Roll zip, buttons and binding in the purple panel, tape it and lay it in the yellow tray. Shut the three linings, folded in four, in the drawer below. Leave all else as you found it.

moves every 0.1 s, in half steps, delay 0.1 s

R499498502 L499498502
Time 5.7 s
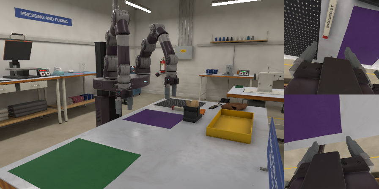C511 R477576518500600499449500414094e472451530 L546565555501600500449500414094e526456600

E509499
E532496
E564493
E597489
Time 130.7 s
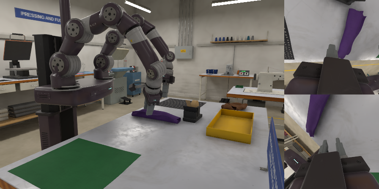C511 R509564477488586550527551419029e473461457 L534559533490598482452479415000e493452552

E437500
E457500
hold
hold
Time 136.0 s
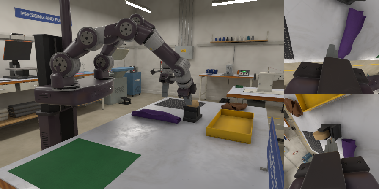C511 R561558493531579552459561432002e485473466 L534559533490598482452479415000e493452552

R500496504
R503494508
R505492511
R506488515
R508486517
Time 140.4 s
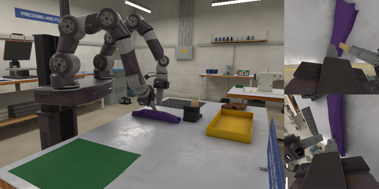C511 R516565504537564567469577444002e467463466 L525566519490598484452481414000e491453543

R498516498 L491500489502500498500
R493518495 L481502478504500498500
R493518493 L476508471
R495514493 L478514466
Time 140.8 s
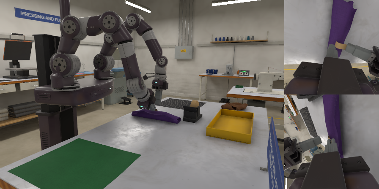C511 R516569504537564567469577444002e469467466 L522566516491599485452483414000e490453542

R495508495 L482522472
L485526480
L491524489
R498498502 L496518497
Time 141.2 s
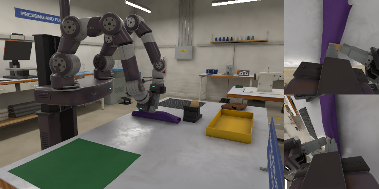C511 R515570502537564567469577444002e470469465 L519572510491599486452483414000e490455537

L498512498
L498508500
hold
L498502500
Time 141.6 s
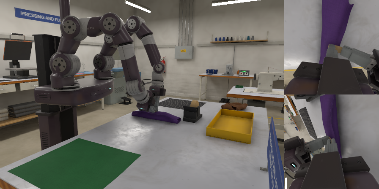C511 R515570503537564567469577444002e470468465 L519574510491598485452483414000e492457536

hold
hold
hold
hold
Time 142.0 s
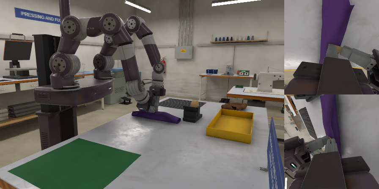C511 R515570503537564567469577444002e470469465 L519574510491598485452483414000e492457536

hold
R496504497500500500512
R495510493500500500518
R495510491
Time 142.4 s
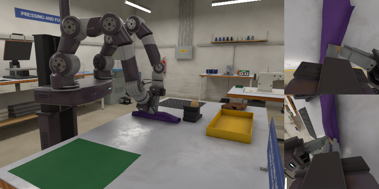C511 R515571502537564567469577444020e470469465 L519574510491598485452483414000e492457536

R493508491
R488504485
R485500480
R483494474
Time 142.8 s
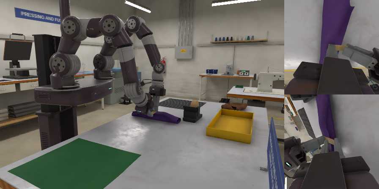C511 R513573499537564567469577444020e470470463 L519574510491598485452483414000e492457536

R482490472
R488492481
hold
hold
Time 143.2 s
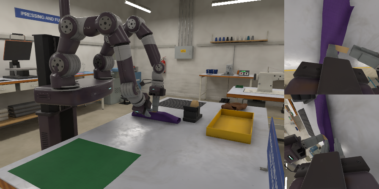C511 R511572494537564567469577444020e468469459 L519574510491598485452483414000e492457536

hold
hold
hold
hold
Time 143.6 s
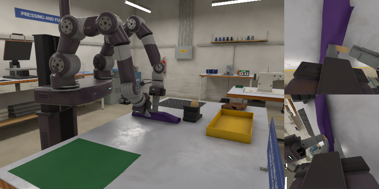C511 R511572494537564567469577444020e468469459 L519574510491598485452483414000e492457536

hold
R501484510492500503480 L496502502494500503500
R504472520487500508500 L498502500491500507500
R507480523483500508500 L498502502489500507500
R508498519483500508500 L498502500487500508500
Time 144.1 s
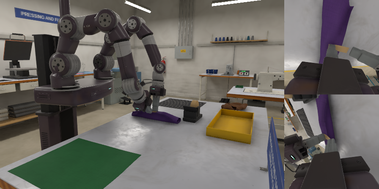C511 R511569496535568564467573440000e467465463 L519574510489598482452479415000e493458537

R505516511487500508500 L498502500487500508500
R502530504489500507500 L498502500489500507500
R500536500489498505500 L498502500489500507500
R498532498491500505500 L498502500489500507500
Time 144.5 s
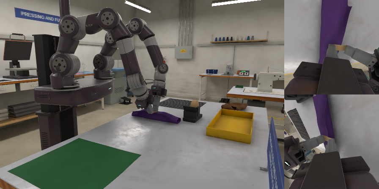C511 R513572499531577556463564433000e468464468 L519574510484595473454469417000e495459540

R498528502494500503500 L496502500493500505500
R499526506496500502500
R503522510496500502500
R508520513496500502500
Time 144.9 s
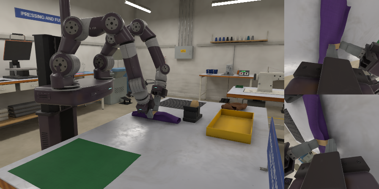C511 R513579500528581552461559429000e471468469 L519574510481593468455463419000e496460541

R510512517
R508506519
R508502517
R508500513
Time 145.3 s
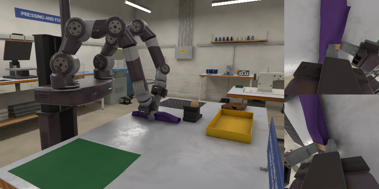C511 R515582503527582551461557428000e473471472 L519574510481593468455463419000e496460542

R503498508
hold
hold
L498504498
R498496496504500498500
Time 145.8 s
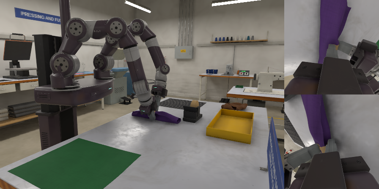C511 R516582505527582551460558428000e474471474 L519574510481593468455463419000e496460542

R492492487511500493500
R488486481519500488500
R490476483523500487500
R495472493521500489500
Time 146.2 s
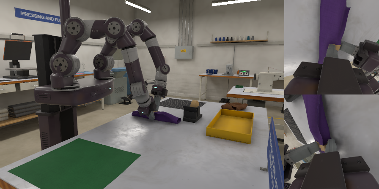C511 R515581503531576557464565433000e472472469 L519574510481593468455463419000e496460541

R501478506517500492500
R506488515511500493500
R508498519
R511502521
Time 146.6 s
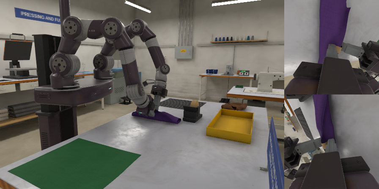C511 R515576503536566566468575442000e471473466 L519574510481593468455463419000e496460541

R510504517
R505506511498500502500
R501510506496500502500
R500510502494500503500
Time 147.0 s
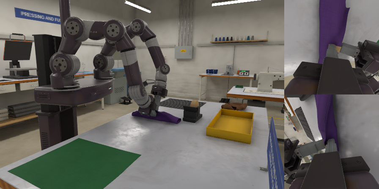C511 R517577506536566566468575442000e472474469 L519574510481593468455463419000e496460541

R500506502
hold
hold
R493504495
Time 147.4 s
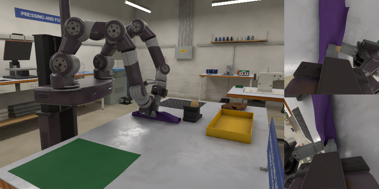C511 R517579507535568564467573440000e473475469 L519574510481593468455463419000e496460541

R490506487
R485502478
R480496470
R478486466
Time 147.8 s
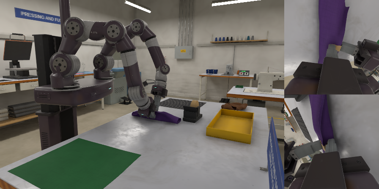C511 R516580504535568564467573440000e472475467 L519574510481593468455463419000e496460541

R480482468
R488486481
hold
hold
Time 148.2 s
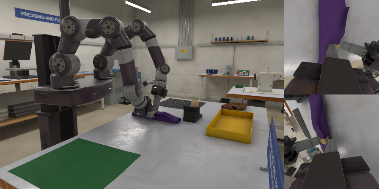C511 R512577498535568564467573440000e470472463 L519574510481593468455463419000e496461541

hold
hold
hold
R500480504502500500500
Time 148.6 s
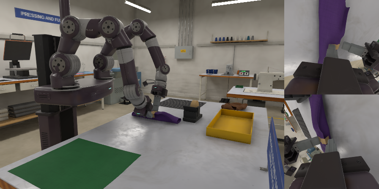C511 R512577498535568564467573440000e470472463 L519574510481593468455463419000e496461541

R503464510504500498500
R508470519504500498500
R513486527504500498500
R515504526
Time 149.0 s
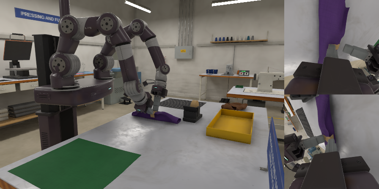C511 R513572500536567565468575442000e468469464 L519574510481593468455463419000e496461541

R513518523
R508522515498500502500
R503522512496500502500
R503520510494500503500
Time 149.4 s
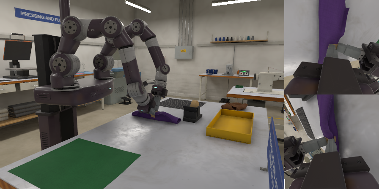C511 R516575505536566566468575442000e471472467 L519574510481593468455463419000e496461541

R503520508492500503500
R502516504491500505500
R500514504489500505500
R500508502
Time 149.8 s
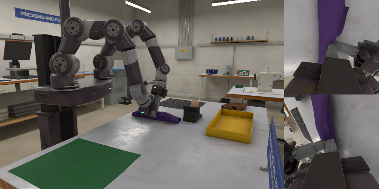C511 R517579506534571562466571438000e472474470 L519574510481593468455463419000e496461541

R500502500
hold
hold
hold
R493494493504500500500
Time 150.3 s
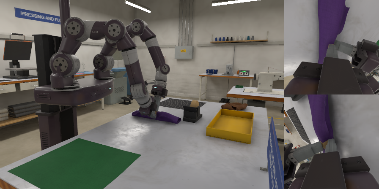C511 R517580506533573560465569436000e473474471 L519574510481593468455463419000e496460541

R488488481506500497500
R480484470507500495500
R478482466507500495500
R483488478
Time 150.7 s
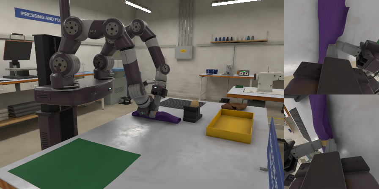C511 R515578502535570563467571438000e471473467 L519574510481593468455463419000e496460541

R493496493502500500500
hold
R500500502
hold
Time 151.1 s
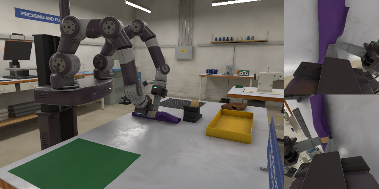C511 R513577499535568564467573440000e470472464 L519574510481593468455463419000e496461541

hold
R503512506498500500500
R508526513496500502500
R510524519496500502500
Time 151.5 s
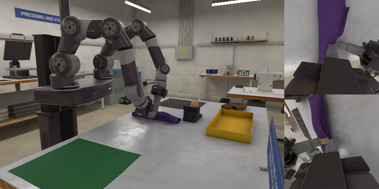C511 R513579500535569564467573440000e470473465 L519574510481593468455463419000e496461541

R511512521496500500500
R511504525
R513498525
R508496515
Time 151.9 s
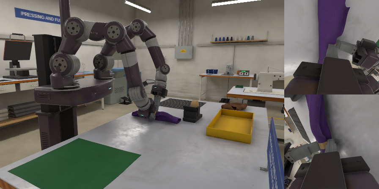C511 R516582505534571562466571438000e473476469 L519574510481593468455463419000e496460541

L498502502
R498494498502500500500 L498494504
R498490496504500498500 L501484508
R498486498506500497500 L506474513
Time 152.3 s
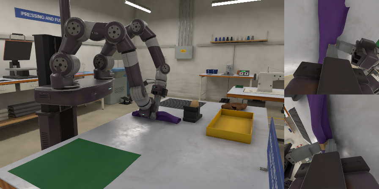C511 R517581506534570563466571439000e473476470 L519573511480593468455463419000e496460542

R498484502508500497500 L506470517
R498486502505500495500 L508470519
R498486502504500498500 L508474517500500500500
L505484509
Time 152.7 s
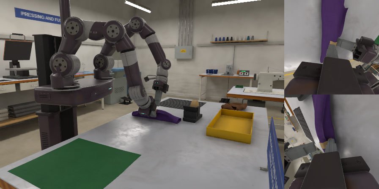C511 R517578506536566565468575442000e472475469 L521567514481593468455463419000e494457545

R500496500502500500500
L498498500
hold
hold
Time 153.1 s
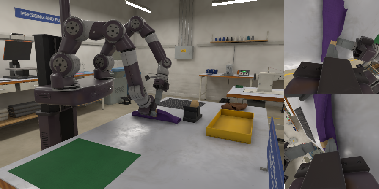C511 R517577506536566566468575442000e472475468 L522566515480593468455463419000e494455546

hold
R488494487494500503500e502486496 L511488521503504496500e500502500
R483488474489500505500 L521478542507508493500
R481476474481500510500 L527474555509510491500
R483464480475500513530 L530476561509510491500
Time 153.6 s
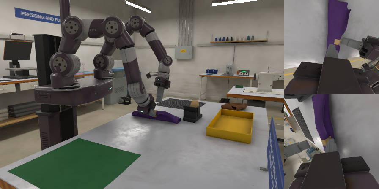C511 R515576503534570562466571438000e471471467 L525563521482594472451467419000e493454548

R489456489472500516500 L530480567511512491500
R496452500470500518540 L533484569511512489500
R503458510468498518530 L533488569511512489500
R510468519468498518526 L530490567513512490500
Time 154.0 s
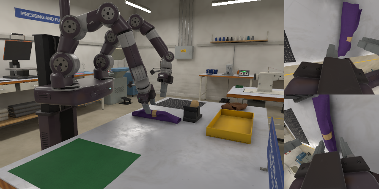C511 R513566501525585546459552425060e466458472 L533559535488597480442476422000e492452554

R515482526468500518500 L528490563511510491500
R516492528468500518500 L525490555509508491500
R513502527468500518500 L512494533507506495500
R513510523468500516500
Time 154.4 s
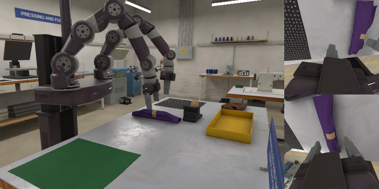C511 R517563507512596524454527416078e469451482 L539557548493599487436485425000e492451558

R512518517468500516500 L498498498
R509524509468500516500
R504516503479502509500
R500504500
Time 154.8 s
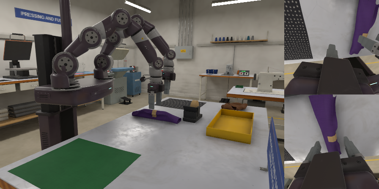C511 R520568511500600501452501412078e475459492 L539557548493599488435486425000e492451558

hold
hold
hold
hold
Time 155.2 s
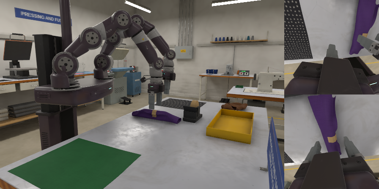C511 R519568511500600500452500413078e475460493 L539557548493599488435486425000e492451558

R498522500500500500497
R498544502
R498548500500500500497
R498540498
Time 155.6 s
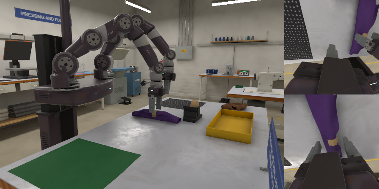C511 R520574511499600500452499413072e477463494 L539557548493599488435486425000e493451558

R498522498
R498506498
hold
R498498498502500498497
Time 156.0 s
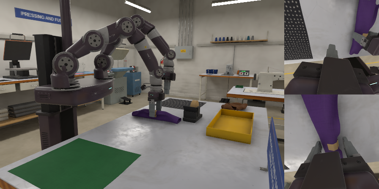C511 R520579511500600500452499413072e479467495 L539557548493599488435486425000e492451558

hold
R498498500500500500497
hold
R498498498500500500497
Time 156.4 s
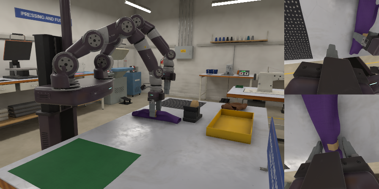C511 R520579511500600500452500413066e479467495 L539557548493599488435486425000e492451558

hold
R498498498500500500497
hold
R498498500500500500497
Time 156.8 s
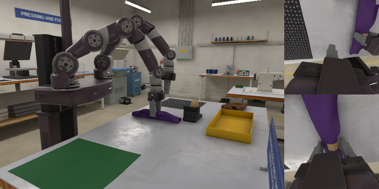C511 R520578511500600500452500413060e479467495 L539557548493599488435486425000e492451558

hold
R498498498500500500497
hold
R498498498500500500497
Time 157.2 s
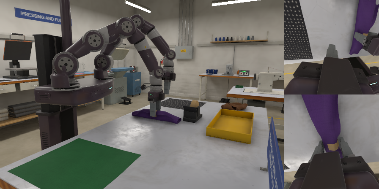C511 R520578511500600500452500413054e479467495 L539557548493599488435486425000e492451558

hold
R498498498500500500497
hold
R498498498500500498497
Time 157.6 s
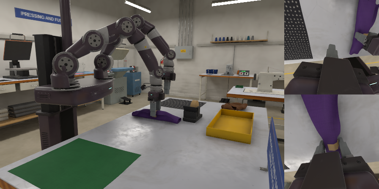C511 R520578511499600500452499413048e479467495 L539557548493599488435486425000e492451558

hold
R498498500502500500497
hold
R498498498500500500497
